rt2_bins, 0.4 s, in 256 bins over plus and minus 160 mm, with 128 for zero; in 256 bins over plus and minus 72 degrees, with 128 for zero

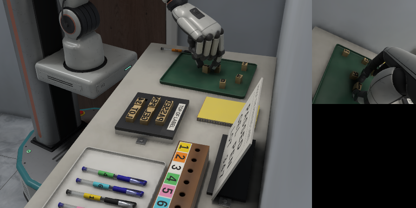R 578 -8 36, 7 -2 -100, 99 -11 8, 7, tips 28 44 177, 30 88 178, 7 57 90, -14 54 83, -30 54 78. Camera 1029 -981 598, -46 70 -55, 84 54 -2

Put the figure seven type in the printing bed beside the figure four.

0 128 128 127 128 128 128 241 128 128 128 128 128 128 128 128 128 128 128 128 128 128 128
